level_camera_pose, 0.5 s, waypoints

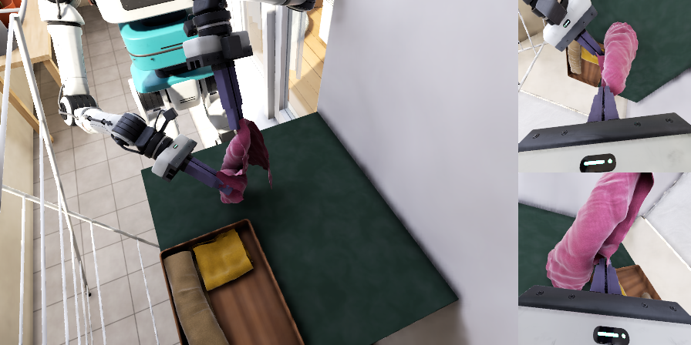R -94 633 402, 83 43 -35, -16 -41 -90, 2. L -60 464 450, 18 82 -55, 64 33 70, 2. Base. Camera 784, -3 82 57, 100 3 0
R476658351583543465484459410002 L485616363518582445564533570002 B500500500

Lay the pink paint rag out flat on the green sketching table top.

R472653348574545450480443420004 L488618359521579443559536573000 B501500500
